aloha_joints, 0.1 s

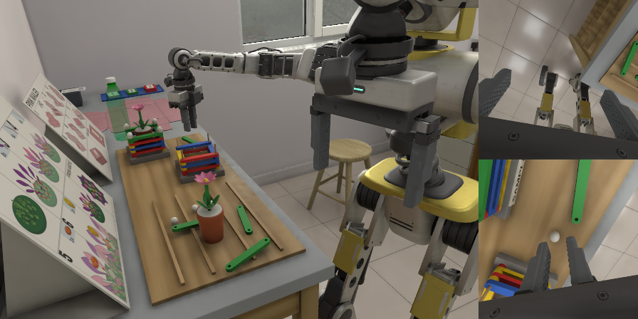R joints 116 107 -103 94 -96 102 58, 260 -592 979, 0 1 -100, -94 -33 0, 21. L joints 129 31 -109 88 -57 94 -127, 447 140 1152, 0 0 -100, 0 -100 0, 110. Torso joints 411. Base. Camera 770 339 1355, -54 -72 -43, -78 62 -7
[2.255, 0.535, -1.900, 1.531, -0.996, 1.647, -2.221, 1.00, 2.026, 1.872, -1.806, 1.643, -1.678, 1.783, 1.014, 0.19, 0.411, 0.000, 0.000, 0.000]

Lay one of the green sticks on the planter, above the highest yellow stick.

[2.258, 0.533, -1.899, 1.528, -0.994, 1.650, -2.222, 1.00, 2.031, 1.893, -1.834, 1.500, -1.728, 1.732, 1.062, 0.19, 0.410, 0.000, 0.000, 0.000]
